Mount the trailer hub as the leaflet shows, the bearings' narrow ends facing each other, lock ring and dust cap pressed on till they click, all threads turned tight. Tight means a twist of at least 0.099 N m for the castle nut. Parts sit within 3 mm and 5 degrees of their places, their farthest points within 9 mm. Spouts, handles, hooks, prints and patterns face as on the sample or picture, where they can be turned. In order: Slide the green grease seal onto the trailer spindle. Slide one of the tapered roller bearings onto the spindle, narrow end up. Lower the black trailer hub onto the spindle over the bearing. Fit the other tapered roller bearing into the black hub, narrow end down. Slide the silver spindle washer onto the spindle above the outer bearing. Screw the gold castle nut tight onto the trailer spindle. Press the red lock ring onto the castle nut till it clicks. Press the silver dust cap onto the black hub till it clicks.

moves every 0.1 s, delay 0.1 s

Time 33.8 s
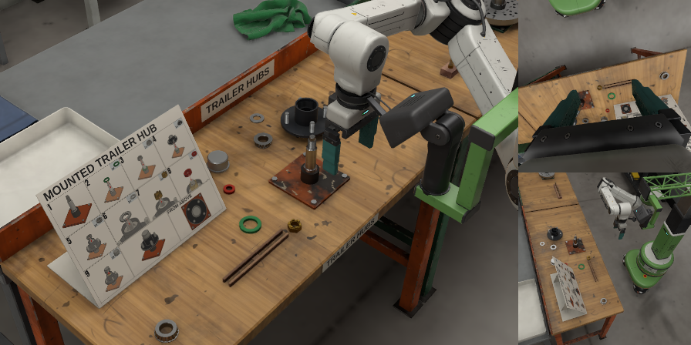C542 R541728510500600500431500428094e594688570

hold
B502500500
B506500500
B513499500
B519499500
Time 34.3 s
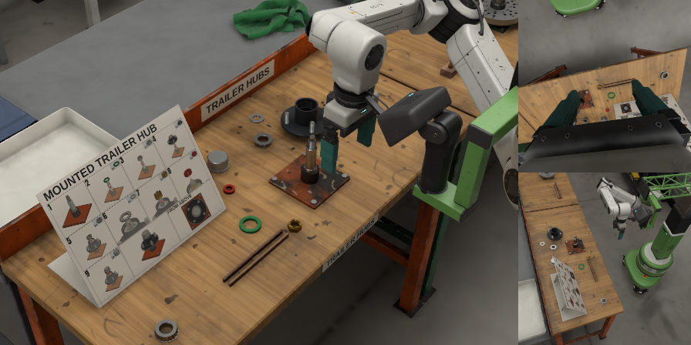C542 R540728511500600500431500428094e594688571

B524499500
B528498500
B532498500
B534498500
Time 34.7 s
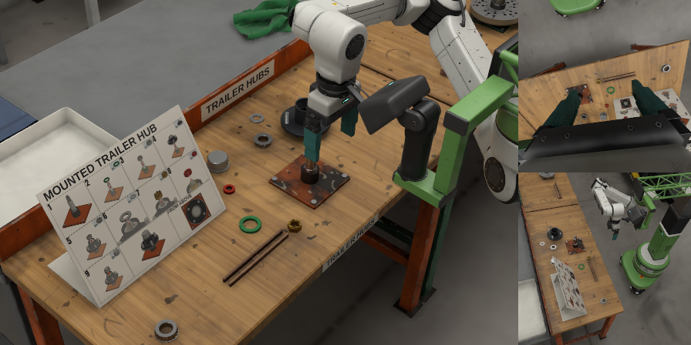C542 R532728520500600500431500428094e587688579

B536498500
B536498500
B535498500
B533498500
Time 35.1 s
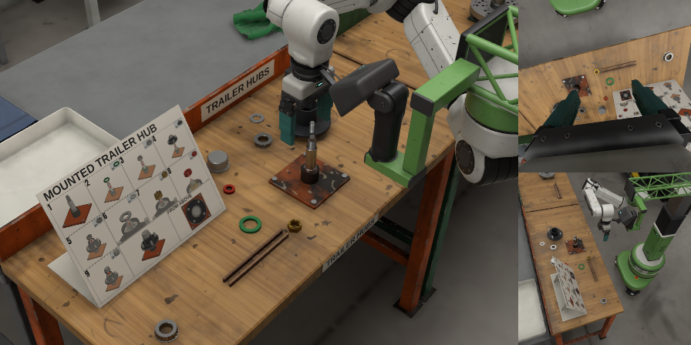C542 R521728532500600500431500428094e576688591

B529499500
B525499500
B520499500
B515499500
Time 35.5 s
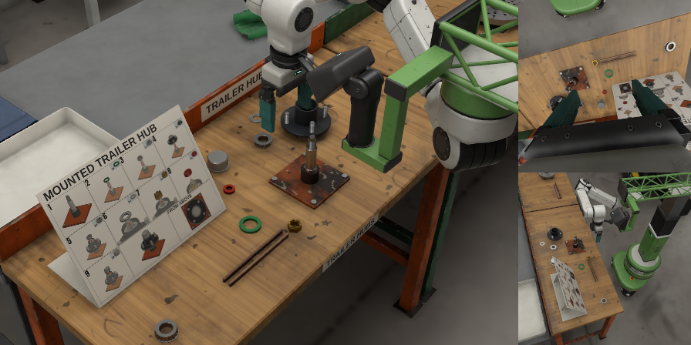C542 R512728541500600500431500428094e567688600

B508499500
hold
hold
hold
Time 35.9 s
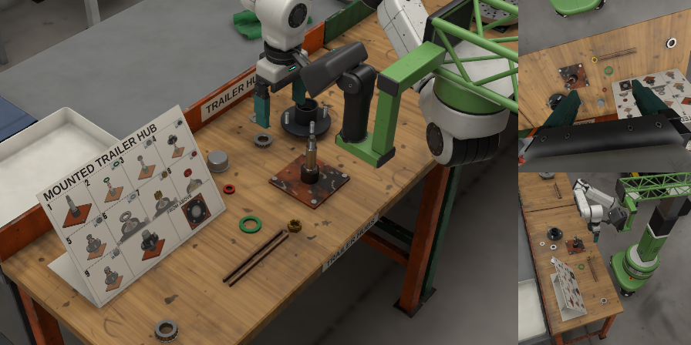C542 R511728543500600500431500428094e564688603

R500500500
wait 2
R498509502498505498478
R495520504496510497500
R492533507494516495500
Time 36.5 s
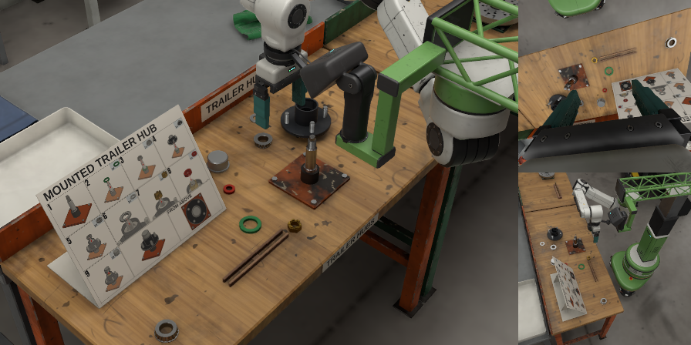C542 R510729543501600499429500430094e564689604

R490543508492522494500
R487549508490525494500
R486551508488526495500
R486552508488526496500
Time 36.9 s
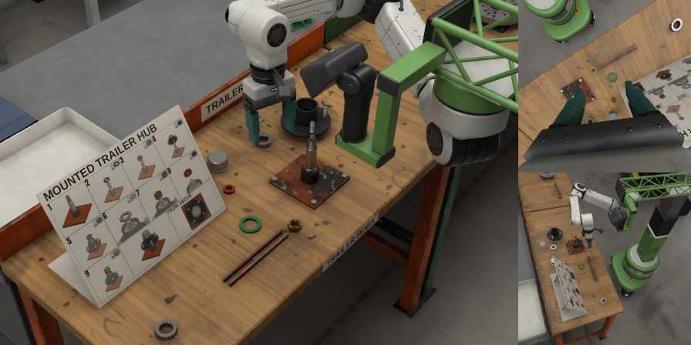C542 R506747546508599486411500454072e564701608

R487552508488526497500
R488552506487527499500
R489553505487527500500
R489553504487526501500
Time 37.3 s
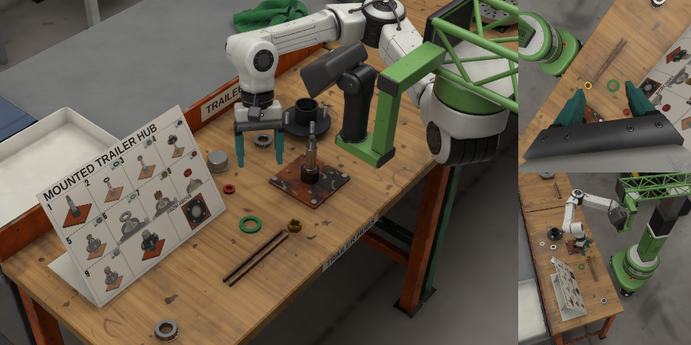C542 R500770549503594465400500493072e569720613

R490553503488526502500
R492550503489525504500e530544500
R494546502490522504500
R496537501494514503500
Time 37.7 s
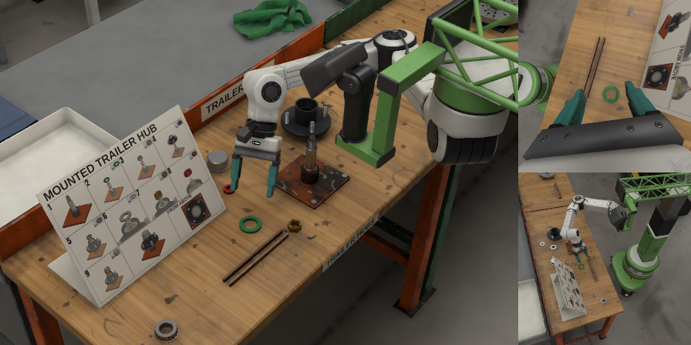C542 R496793551484586451405500531072e580741615

R498527500497506502500
R500516500
R501509500
R500503500501500500500
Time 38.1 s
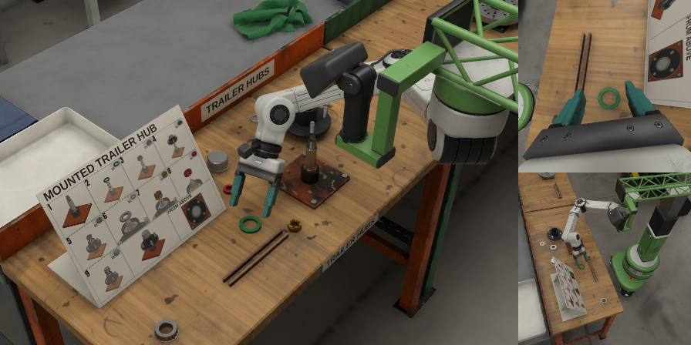C542 R495806551475581448410500544072e586752613

hold
hold
hold
hold
R500510500
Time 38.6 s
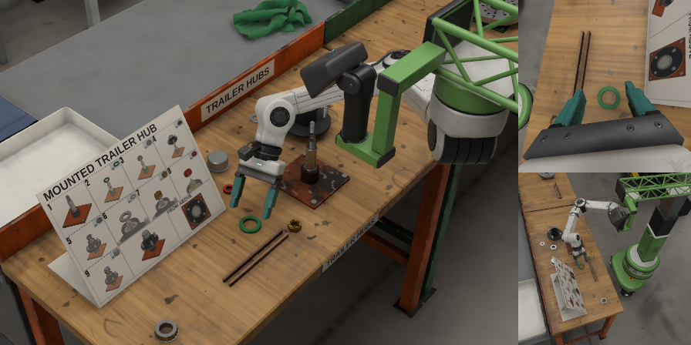C542 R495807551475582448410500544072e586752613

R499521501
R499524501
R499521501
R499514500
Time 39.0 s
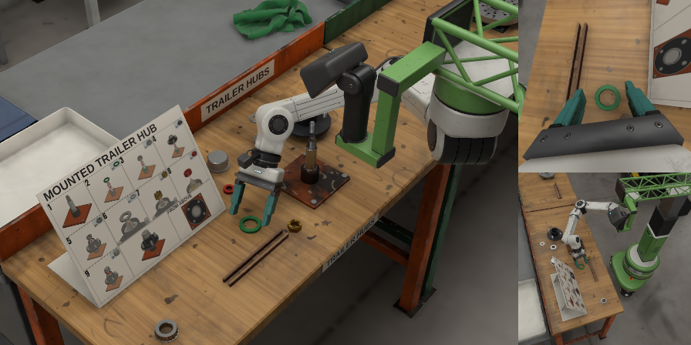C542 R494814551475582448410500544072e586756611

R500508500
R500503500
hold
hold
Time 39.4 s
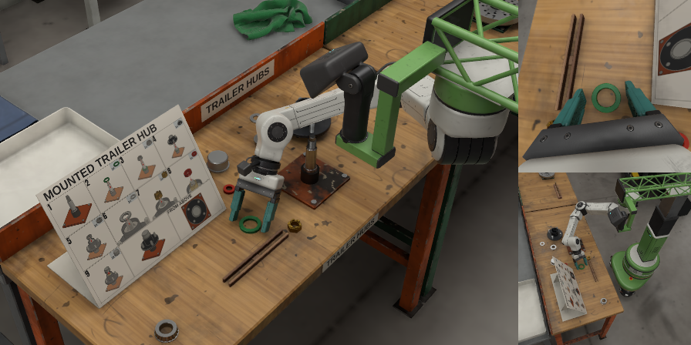C542 R494818551475582448410500544072e585758611

R500499500500500500472
hold
hold
hold
hold
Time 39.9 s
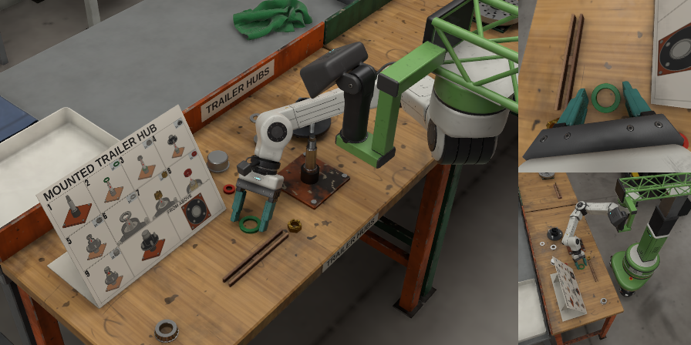C542 R494818551475582448410500544059e585758611

hold
R501498500
R502489501500502500500
R504478504500504500500
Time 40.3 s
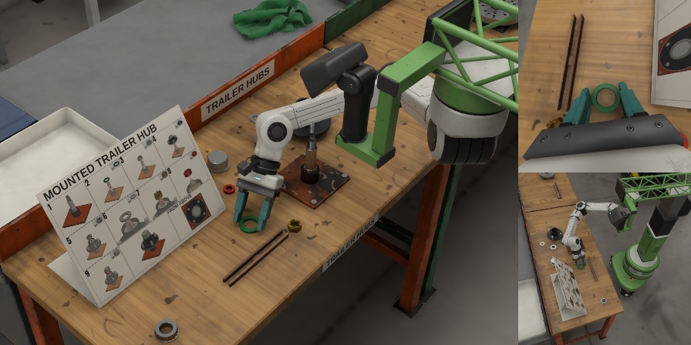C542 R494818551475582448410500544051e585758611

R510466512500507500500
R517458519500509500500
R524456526500510500500
R529458531499510500500
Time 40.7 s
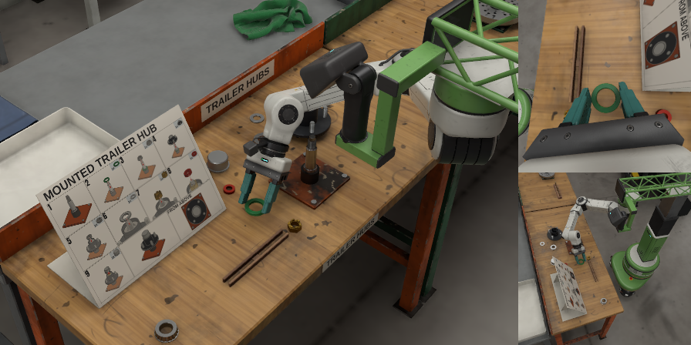C542 R498804556470582452415499552051e593750614

R532461534499510500500
R533464535500511500500
R534468537500511499500
R536471538500510499500
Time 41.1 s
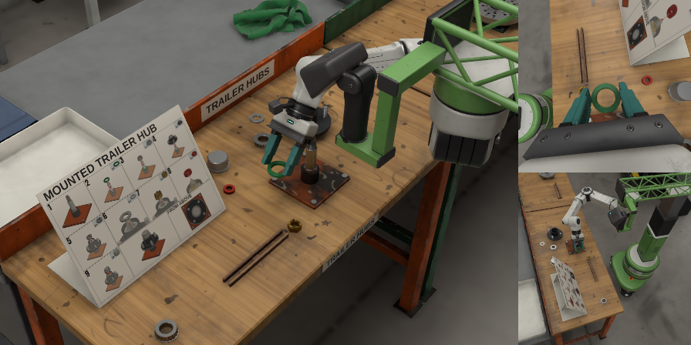C542 R511787571462582457424499565051e614740614

R534478537500509500500
R531485533500508500500
R523495524500505500500
R514503514500502500500
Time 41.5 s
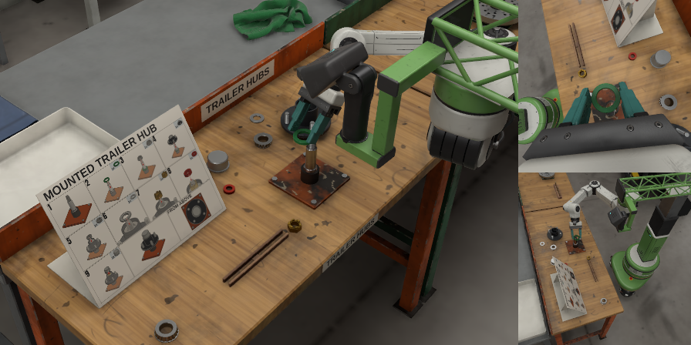C542 R526777587457582462434500575051e634734609

R506506507
R502505502
hold
hold
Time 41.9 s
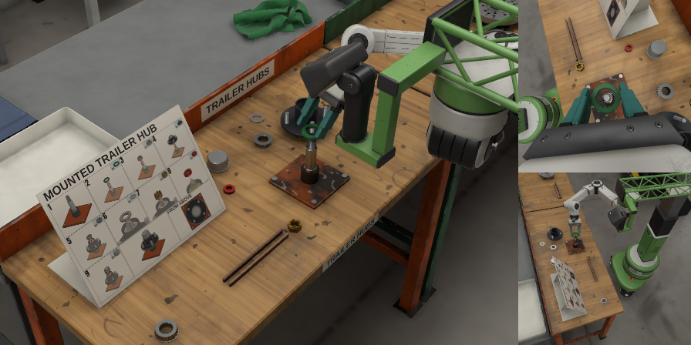C542 R530779591456582463436500577051e638736607

hold
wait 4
R500510500
R500522500
R500533501
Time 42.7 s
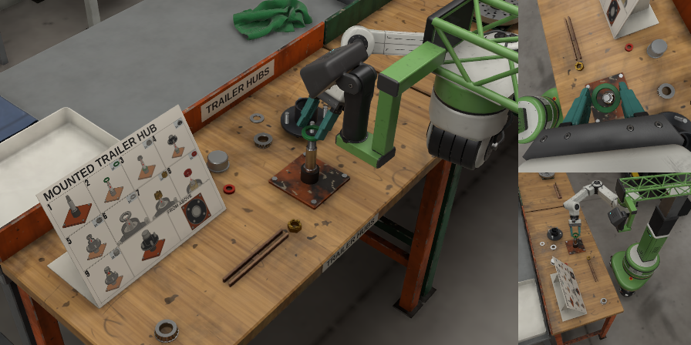C542 R530781591456582463436500577051e638737607

R500539501
R500539500
R500534499
R500524500
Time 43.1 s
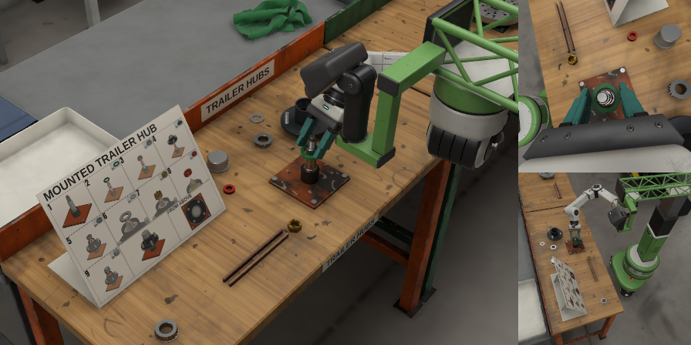C542 R530797591456582463436500577051e638746605

R500515500
R500511500
R500510500
R500510500
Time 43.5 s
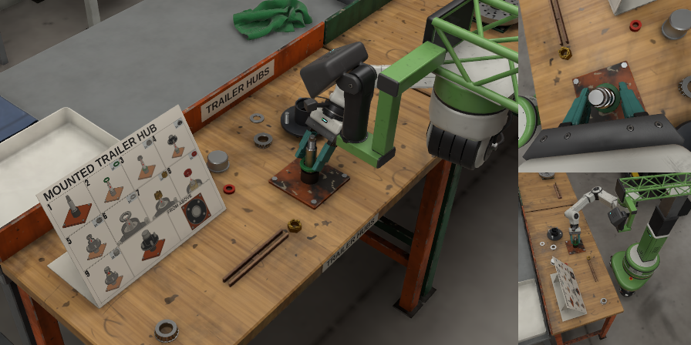C542 R530805591456582463436500577051e637751604

R501509500
R501507500
R501506500
R501503500
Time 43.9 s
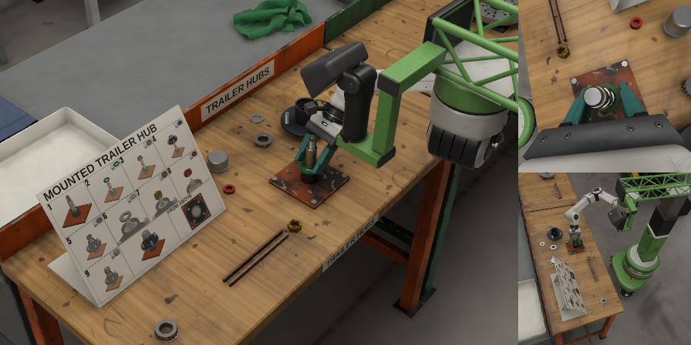C542 R530807591455581463436500577051e638752603

R501500500
hold
hold
R500499500500500499517
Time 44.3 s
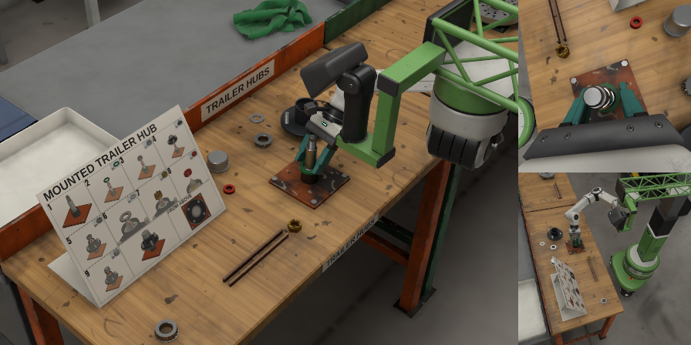C542 R530807591456582463436500577051e638752603

hold
hold
hold
hold
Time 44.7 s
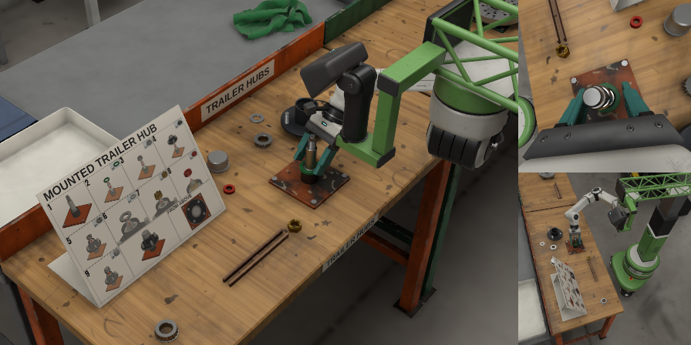C542 R530807591456582463436500577065e637752604

R500500499
R500494499
R500484499
R496474493
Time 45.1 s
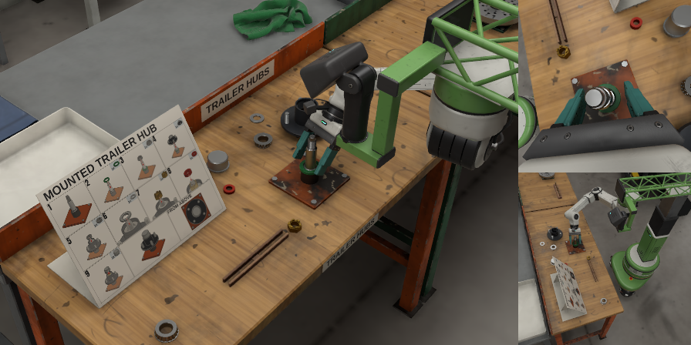C542 R530805591456582463436500577068e637751604

R488468483
R479469471
R472476460
R467484453
